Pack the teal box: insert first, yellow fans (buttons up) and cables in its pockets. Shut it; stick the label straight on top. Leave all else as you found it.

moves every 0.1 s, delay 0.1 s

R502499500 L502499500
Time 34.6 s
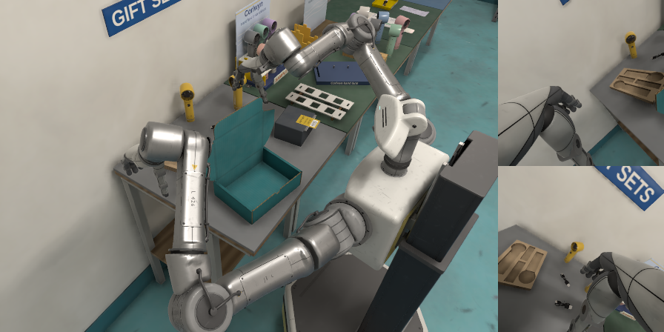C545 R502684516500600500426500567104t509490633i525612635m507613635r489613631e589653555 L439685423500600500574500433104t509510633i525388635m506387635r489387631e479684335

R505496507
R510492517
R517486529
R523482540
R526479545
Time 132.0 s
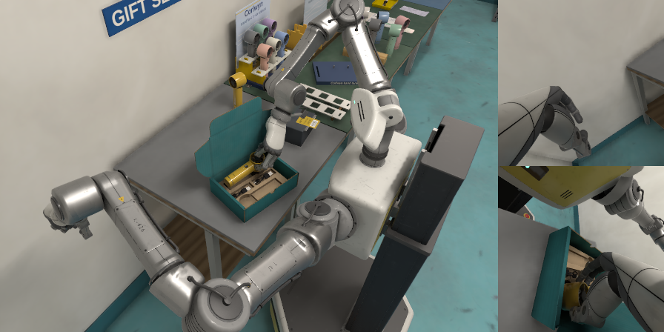C545 R510722480446584511502515401044t514521634i526580635m507583636r489547561e580636560 L398697391500600500583500443006t517465623i518433624m507453580r489456571e487671327

R501496500500500501500t498525494
Rt498525494
Rt498525494
Rt498525494
R502501501497501500500t498525494
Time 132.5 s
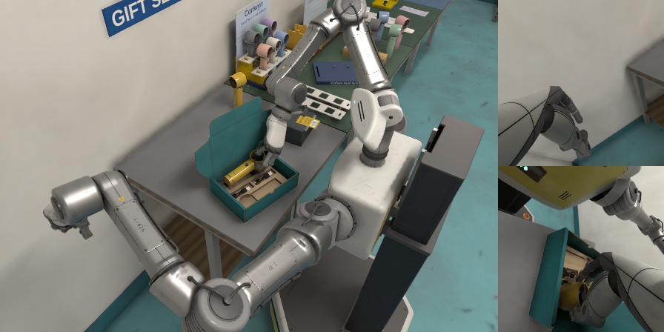C545 R510721480446583512502515401044t514521634i526580635m507583636r489547561e581635560 L398697391500600500583500444006t517465623i518433624m507453580r489456571e487671327

R502504502494502500500t498525494
R502506502494502501500t498525494
R502507500t498525494
R502504499t498525494m499485495
Rt498525494
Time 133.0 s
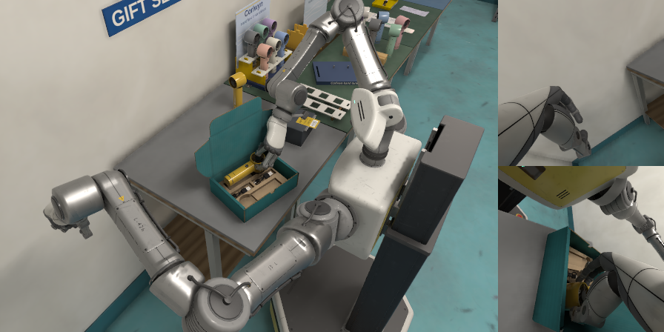C545 R511724480446584507500509400044t514521634i526580635m507583636r489547561e580639563 L398697391500600500582500443006t517465623i518433624m507453580r489456571e487671327

R501499500500500500500t498525493
Rt498525493
Rt498525493
R501500500t498525494
R502501500t498525494
R502501500t498525494
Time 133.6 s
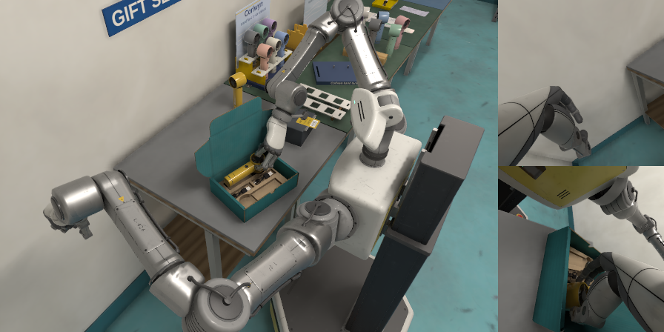C545 R510724480446584507500509400044t514521634i526580635m507583635r489547561e580639563 L398697391500600500583500443006t517465623i518433624m507453580r489456571e487671327

R501501500t498525494
R501502500t498525494
R501504501t498525494
R501505501t498525494
R501499500t498525494
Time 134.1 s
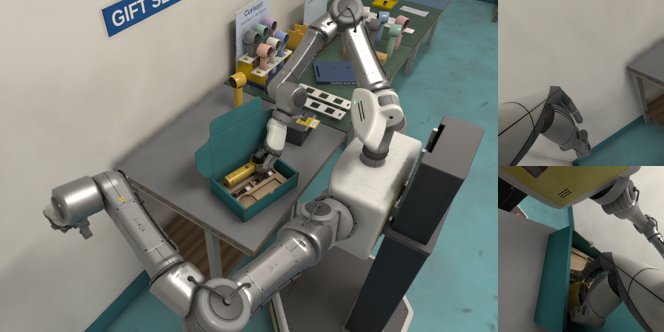C545 R511725480446584507500509400044t514522633i526580635m507583635r489547561e579639562 L398697390500600500583500443006t517465623i518433624m507453580r489456571e487671327

Rt498525494
Rt498525494
Rt498525494
Rt498525494
Rt497525494
R501499501t497525494
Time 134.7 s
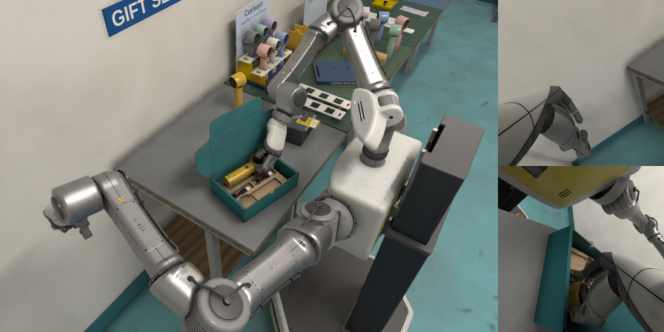C545 R511725480446584507500509400044t514521633i526580635m507583635r489547561e580639562 L398697391500600500582500443006t517465623i518433624m507453580r489456571e487671327

R501500501t497525494
R501502501t497525494
R501503500t497525494
R501504500t497525494
R501505501t497525494
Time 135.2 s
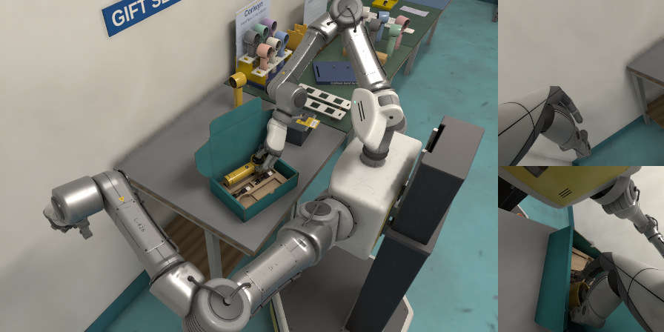C545 R511725480446584508500509400044t514522633i526580635m507583635r489547561e579639562 L398697390500600500583500443006t517465623i518433624m507453580r489456571e487671327

R501499501t497525494
Rt497524494
Rt497525494
R501499500t497525494
Rt497525494
Rt497525494
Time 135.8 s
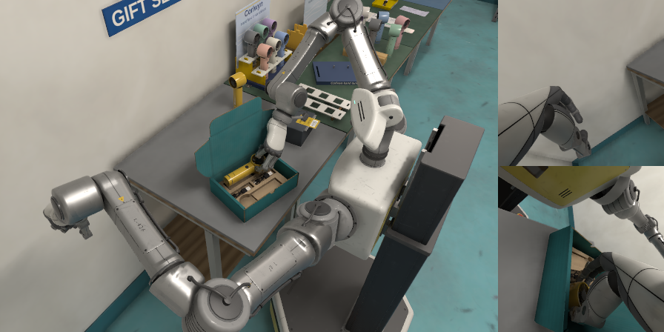C545 R511725480446584508500509400044t514522633i526580635m507583635r489547561e580639562 L398697391500600500583500443006t517465623i518433624m507453580r489456571e487671327

R501498500t497525494
R501495500500500500500t497525494
R501491500t497525494
R501489500t497525494
R501491500500500500500t497525494m500485495
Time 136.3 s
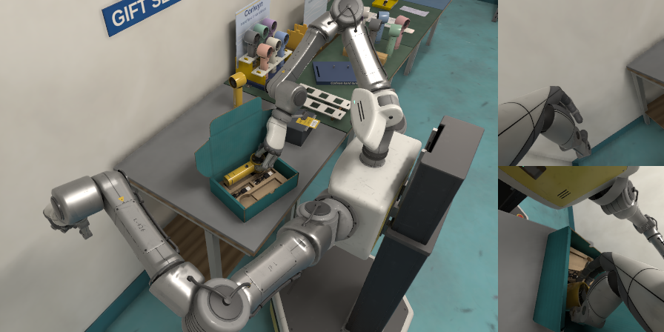C545 R510723480446584508500509400044t514522633i526580635m507583635r489547561e581639563 L398697391500600500582500443006t517465623i518433624m507453580r489456571e487671327

Rt496525494
Rt496525494
Rt496525494
Rt496525494
R502499500500500500500t496525494
R503501499500499498500t496525494
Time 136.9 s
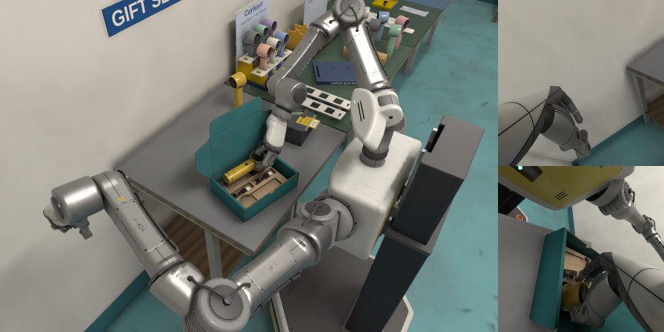C545 R510721480447584508500509400044t514521634i526580635m507583635r489547561e581638563 L398697391500600500583500443006t517465623i518433624m507453580r489456571e487671327

R503503498t496525494
R502505499500500499500t496525494
R502505500t496525494
Rt496525494
Rt496525494
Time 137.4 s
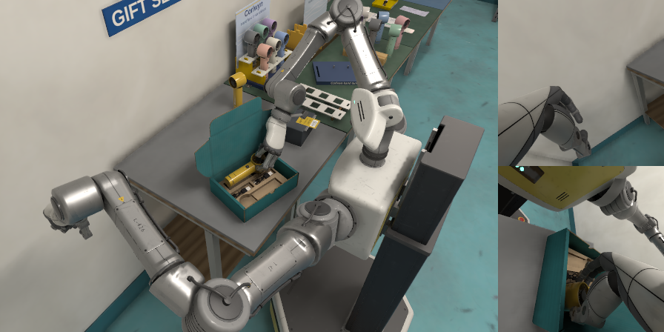C545 R511724480449586508501509400044t514521634i526580635m507583635r489547561e580639562 L398697391500600500583500443006t517465623i518433624m507453580r489456571e487671327

Rt496525494
Rt496525494
R501500500t496525494
Rt496525494
R501501500t496525494
R501502500t496525494
R502502501t496525494
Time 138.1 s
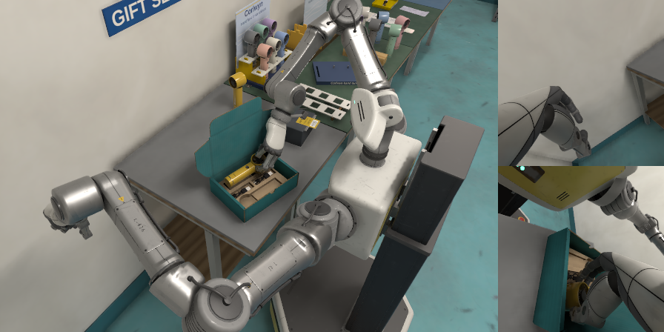C545 R511724479449585508501509400044t514521634i526580635m507583635r489547561e579639562 L398697391500600500583500443006t517465623i518433624m507453580r489456571e487671327

R502503501t496525494
R501504500t496525494
R501504500t496525494
R501503500t496525494
R502501500t496525494
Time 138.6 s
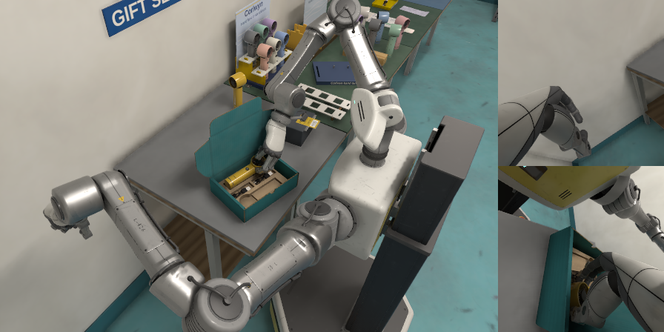C545 R511726480449586508501509400044t514521634i526580635m507583635r489547561e578639562 L398697391500600500583500443006t517465623i518433624m507453580r489456571e487671327

Rt496525494
Rt496525494
Rt496525494
Rt497515497i499494499m500491497
Rt499503500i500499500m500498500
Rt500499500i500501500m500501500
hold
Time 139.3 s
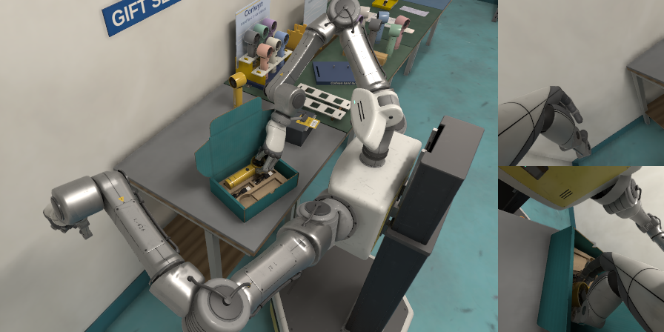C545 R511727480449585508501509400046t514520634i527580635m507583635r489547561e578639562 L398697391500600500583500443006t517465623i518433624m507453580r489456571e487671327

Ri500501500m500501500
Rt500500499i500501500m500501500
Rt499497500i500504500m500504500
Rt499496500i500504500
Rt499496500m500502500
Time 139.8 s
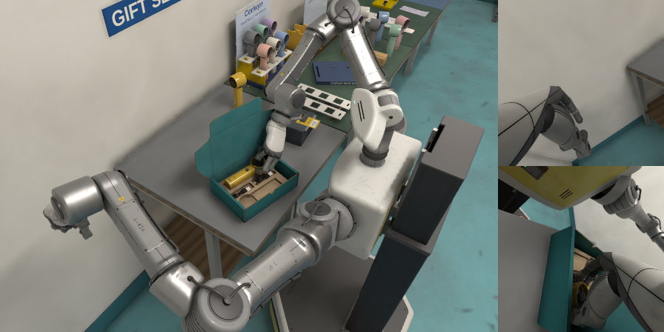C545 R511727480449585508501509400052t513517633i527584635m507587635r489547561e578639562 L398697391500600500583500443006t517465623i518433624m507453580r489456571e487671327

Ri500501500m500499500
hold
hold
R502489499
R504477497
R508464493
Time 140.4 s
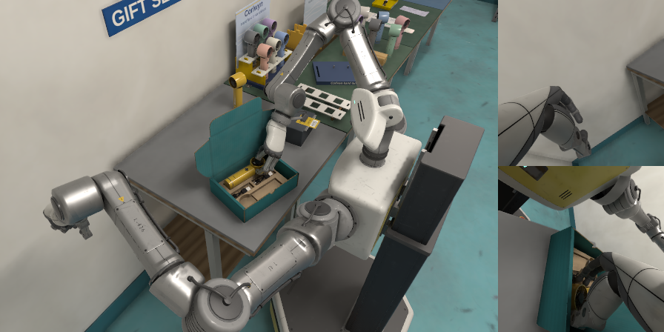C545 R511724479449585508501509400055t513515633i527586635m507587635r489547561e580638562 L398697391500600500582500443006t517465623i518433624m507453580r489456571e487671327

R511457489i499501500r500498504
R511461489t500500501r500499506
R509472491m499500500r500499506
R505485496r500499506
Rt500501500r500498505
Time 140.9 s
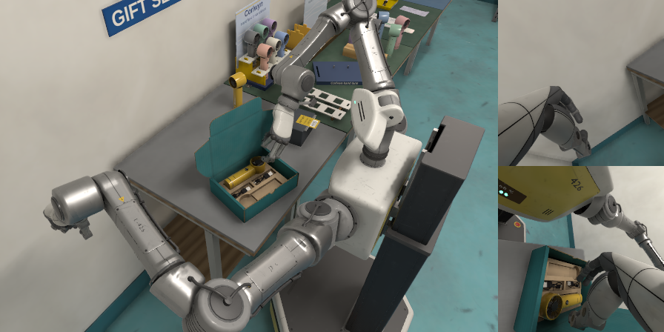C545 R516707475449585508501509400056t513514634i526586635m507587635r489545566e588633560 L398697390500600500583500443006t517465623i518433624m507453580r489456571e487671327

hold
hold
hold
R501497500 L502496500
R501493500e497495500 L502492500e499494501
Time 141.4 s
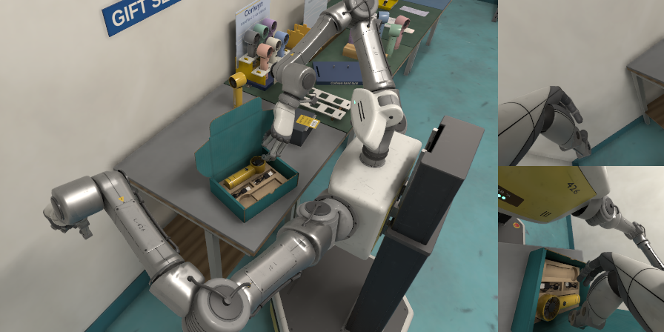C545 R516705474449585508501509400055t513515634i526586635m507587635r489543571e589632560 L398696391500600500583500444006t517465623i518433624m507453580r489456571e487671327

R501488500e496488500 L501487500e499487501
R502483500e496483500 L501482500e499482501
R502479500e498481500 L502478500e498480501
R501475500e499479500 L502474501e498479502
R501473500e500479500 L501472501e497479502
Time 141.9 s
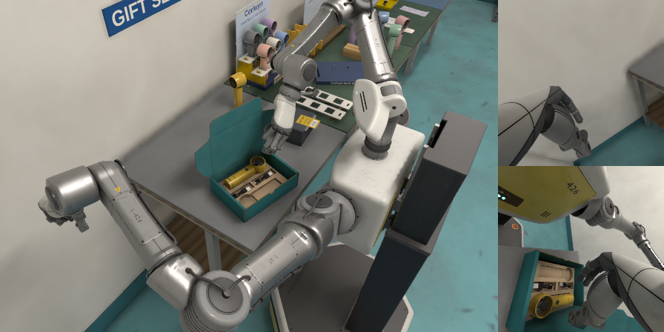C545 R516696474449585508501509400055t513515634i526586635m507587635r489543571e588623560 L398686391500600500583500443006t517465623i518433624m507453580r489456571e487662327

R501474501e500479500 L501474500e497479502
R501477501e498479500 L502477500e498479501
R502477500e498479500 L502477500e498478501
R502477500e498479500 L501476500e498478501
R502477500e498478500 L501476501e498478501
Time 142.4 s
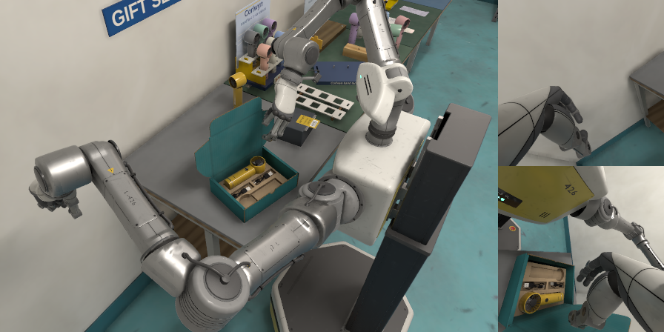C545 R516684474449585508501509400055t513515634i526586635m507587635r489543571e589614560 L398675390500600500583500444006t517465623i518433624m507453580r489456571e487653327

R501477500e497478500 L502476501e498478501
R501477500e497478500 L502476500e499478501
R502477500e498478500 L501477500e499478501
R502477500e498478500 L501476501e498478501
R502477501e498478500 L502476501e498477501
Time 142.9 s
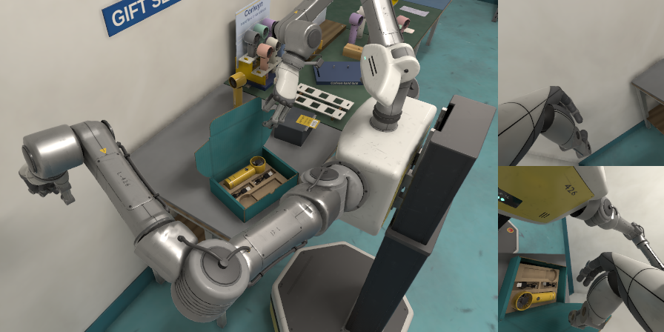C545 R516672474449585508501509400055t513515634i526586635m507587635r489543571e589602560 L398663391500600500582500443006t517465623i518433624m507453580r489456571e487640327

R501477501e498478500 L502477500e499477501
R501476500e498478500 L502475500e499478501
R501477500e498479500 L502476500e498478501
R502479500e498479500 L502478500e498479501
R502479500e498479500 L501478500e498479501
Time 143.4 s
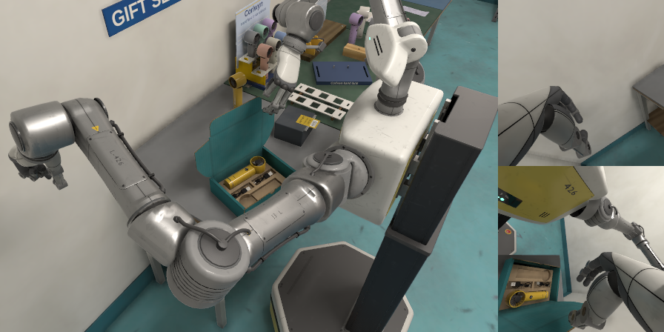C545 R515660474449585508501509400055t513515634i526586635m507587635r489543571e589589560 L398651390500600500582500443006t517465623i518433624m507453580r489456571e487628327

R502477500e498479500 L501477500e498478502
R502478501e498480500 L502477501e498479501
R502478501e498480500 L502476501e498479501
R501479500e497479500 L502479500e499479501
R501482500e495480499 L502482500e499479500
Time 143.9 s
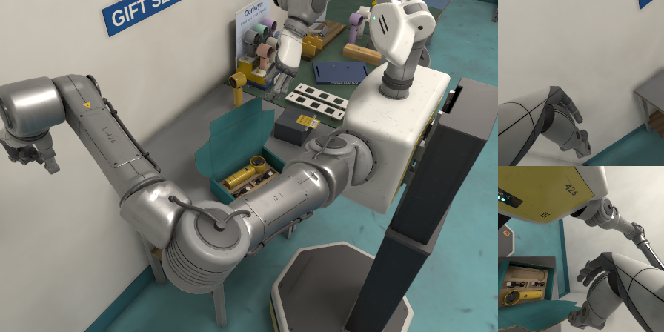C545 R516647474449585508501509400055t513515634i526586635m507587635r489543571e589575560 L398638391500600500582500443006t517465623i518433624m507453580r489456571e487614327

R502487500e495484500 L502487500e499483500
R502493500e497492500 L502491500e499491501
Re498499500
hold
hold
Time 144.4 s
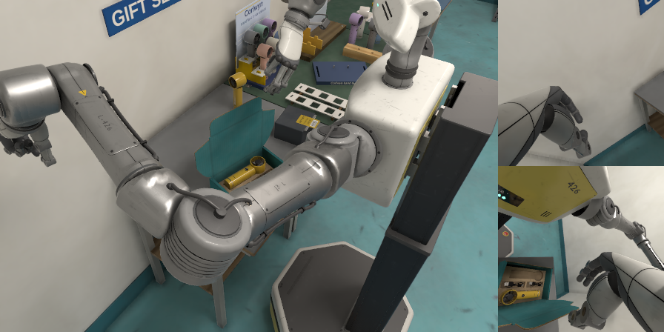C545 R516644474449585508501509400055t513515634i526586635m507587635r489543571e588571560 L398635390500600500583500443006t517465623i518433624m507453580r489456571e487609327

B499499500
B496494500
B490487500
R504498502500500500500 B484479500
L506495502 B478471500
B474464501
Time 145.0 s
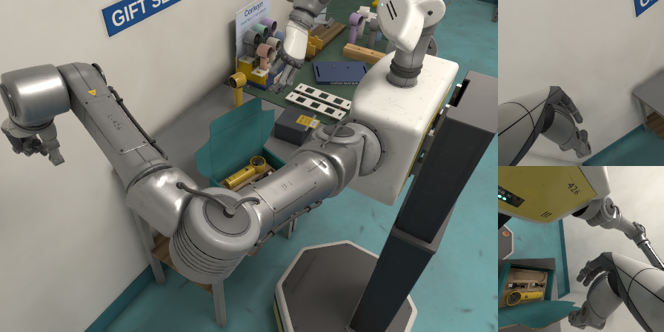C545 R521644476449586508501509400055t513515634i526586635m507587635r489543571e595571562 L403635392501600500582500443006t517465623i518433624m507453580r489456571e494609329

B469458501
B465454500
B462450500
B460447500
B459444501
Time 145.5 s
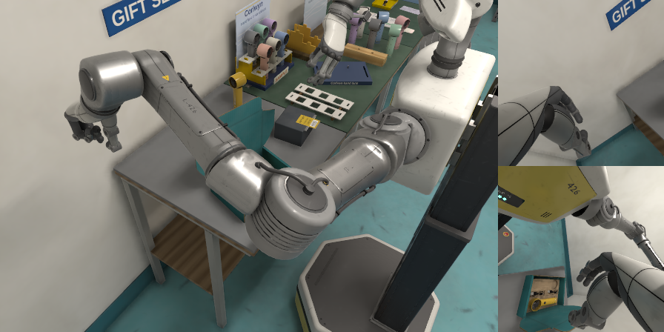C545 R551644487449586508501509400055t513515634i526586635m507587635r489543571e628571574 L434635403500600500583500444006t517465623i518433624m507453580r489456571e527609340

B458444501
B459444501
B460446500
B462449500
B465453500
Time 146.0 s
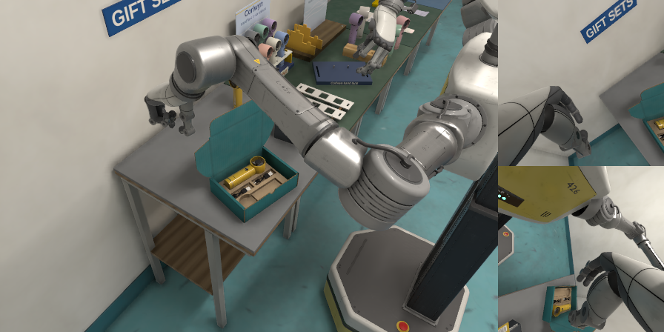C545 R583644498449586507501509400055t513515634i526586635m507587635r489543571e655571584 L466634413500600500583500444006t517465623i518433624m507453580r489456571e555609350

B469458500
B473464500
B477471500
B483478501
B489485501
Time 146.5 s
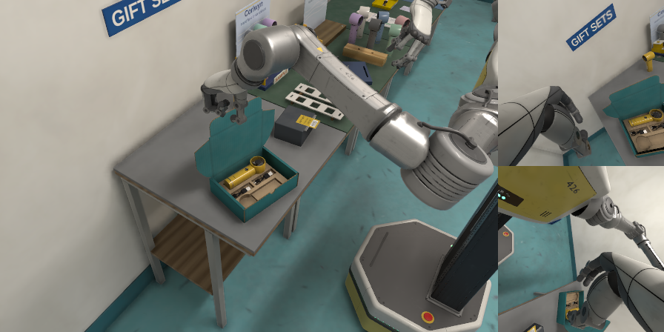C545 R610644507449586507501509400055t513515634i526586635m507587635r489543571e682571593 L493634423500600500583500444006t517465623i518433624m507453580r489456571e583609360

B495493500
hold
hold
hold
hold
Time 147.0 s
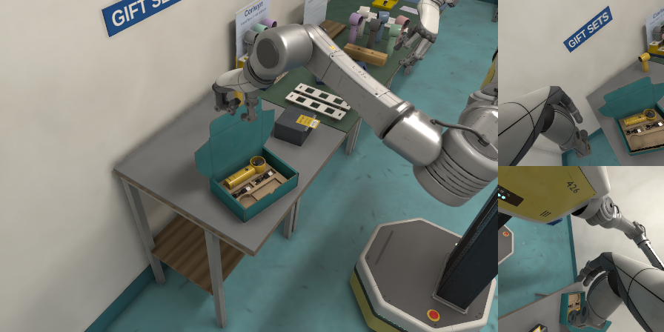C545 R612644508449586507501509400055t513515634i526586635m507587635r489543571e685571594 L495635424500600500583500444006t517465623i518433624m507453580r489456571e585609361

hold
hold
hold
L500500500
hold
